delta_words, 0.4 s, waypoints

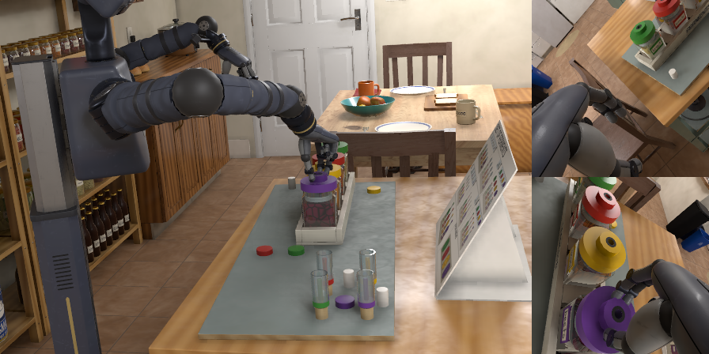R 83 496 1724, 3 100 -1, 60 -1 80, 35, tips 14 21 124, 24 71 125, 6 72 125, -10 43 56, -22 42 51. L -115 384 2346, 1 100 0, -89 1 45, 56, tips 16 -11 124, 23 -82 126, 6 -82 125, -10 -40 66, -21 -39 59. Base. Camera 669, -2 28 96, 100 8 0

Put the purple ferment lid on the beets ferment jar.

R down 2 cw 34 close 15t505533489i498483496m499482494r500500500l501499501 L up 1 near 1 tipaway 0 close 1t501500500i499499500m500500500r500500500l500500500 B500500501
